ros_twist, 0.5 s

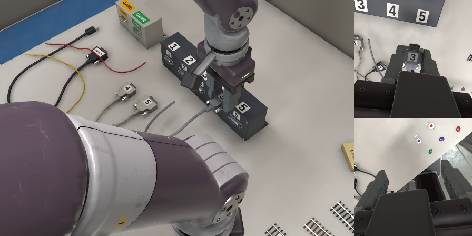R 411 55 980, 0 0 -100, 0 -100 0, 94. L 483 354 929, 1 2 -100, 55 -83 -1, 32. Camera 393 -97 1524, 0 57 -82, 100 -7 -5

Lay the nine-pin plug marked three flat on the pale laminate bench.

right_twist: {linear: {x: 0.000, y: 0.000, z: 0.000}, angular: {x: 0.00, y: 0.00, z: 0.00}}
right_gripper: {position: 0.094}
left_twist: {linear: {x: 0.124, y: -0.158, z: -0.041}, angular: {x: 0.03, y: -0.04, z: 0.00}}
left_gripper: {position: 0.022}
